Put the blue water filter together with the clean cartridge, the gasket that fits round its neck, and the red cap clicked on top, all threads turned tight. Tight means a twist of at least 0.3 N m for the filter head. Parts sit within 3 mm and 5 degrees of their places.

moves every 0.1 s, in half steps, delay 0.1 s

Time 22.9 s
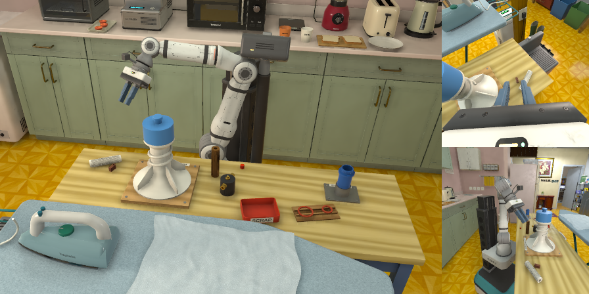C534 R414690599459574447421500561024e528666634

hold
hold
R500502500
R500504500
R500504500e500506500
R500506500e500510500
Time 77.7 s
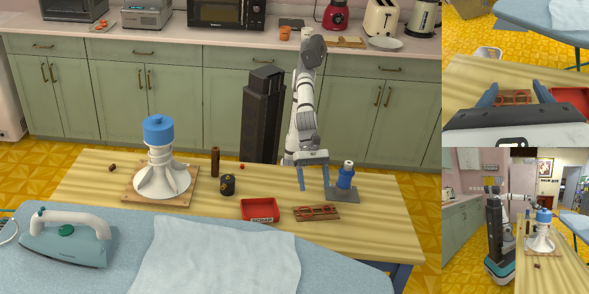C534 R586725518511572432401500484075e592685650

R500510500e500510500
R500510500e500510500
R500508500e500510500
R500508500e500510500
R500508500e500508500
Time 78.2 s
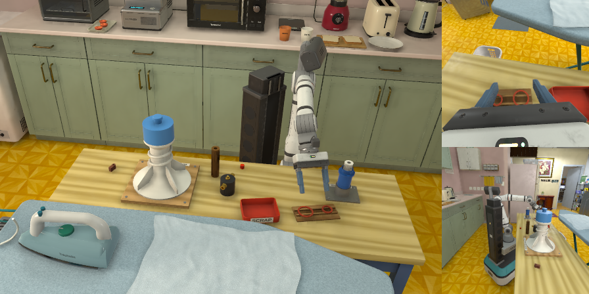C534 R586727518511572432401500484075e592688650

R500508500e500508500
R500508500e500508500
R500506500e500508500
R500506500e500506500
R500506500e500504500
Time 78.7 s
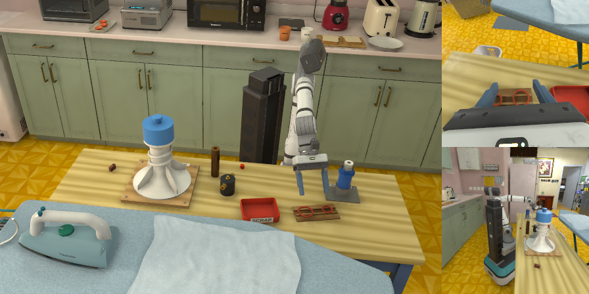C534 R586729518511572432401500484075e592690650

Re500504500
R500504500
hold
R500502500
R500502500
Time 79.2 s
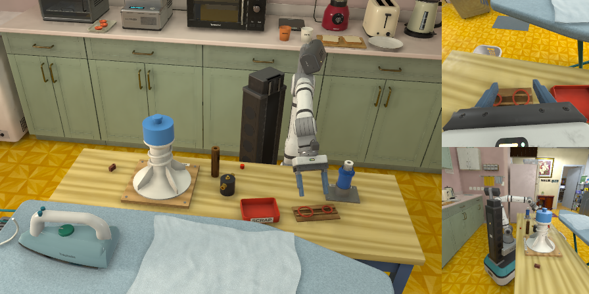C534 R586730518511572432401500484075e592691650

hold
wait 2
R492512506503500500500
R485526510506502501494
R485542510506502501500
R488554507504502502500
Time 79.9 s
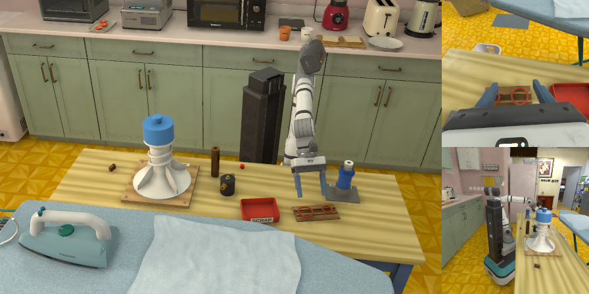C534 R584734519511574433401500484075e593691650

R494560505501502502500
R497558503499502498500
R498550501497502500500
R500540500497500500500
R500528500497500500500
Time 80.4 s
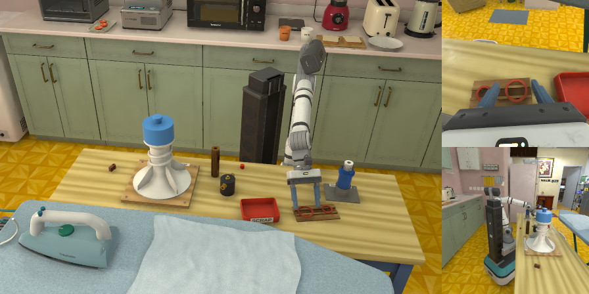C534 R583749520510574433401500486069e594691650

R500516500497500500500
R500506500
R500502500
hold
R500500500500500500482
